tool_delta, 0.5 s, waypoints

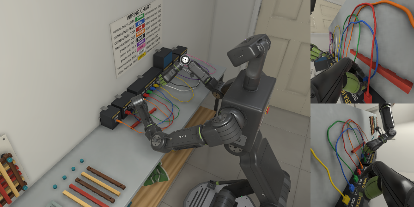R 31 962 1426, -56 76 34, -49 3 -87, 15, tips 15 26 124, 16 68 125, 6 43 74, -10 40 66, -21 39 60. L -131 1040 1224, -58 71 40, -77 -32 -55, 6, tips 15 -32 125, 15 -62 125, 6 -44 74, -10 -40 66, -22 -39 59. Base. Camera 1911, -1 62 78, 100 1 0

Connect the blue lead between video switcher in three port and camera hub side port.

R500500500500500500501t500500500i500500500m500500500r500500500l500500500 L508502510500500500501t500500500i500499500m500500500r500500500l500500500 B500500500
